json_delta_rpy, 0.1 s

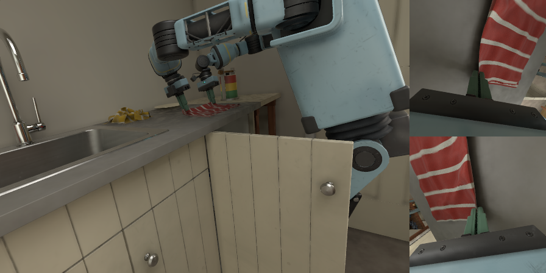R 521 -141 937, -26 11 -96, 96 -6 -27, 2. L 536 77 941, -26 -9 -96, -96 5 26, 2. Base. Camera -70 836 1064, 55 -80 -26, -84 -53 -12

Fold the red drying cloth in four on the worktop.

{"right": {"position": {"x": 1.1, "y": 0.1, "z": -0.9}, "rotation": {"roll": 0.0, "pitch": -0.4, "yaw": 0.0}, "grip": 0.11}, "left": {"position": {"x": 1.0, "y": -0.2, "z": -1.3}, "rotation": {"roll": 0.1, "pitch": -0.2, "yaw": 0.0}, "grip": 0.16}}
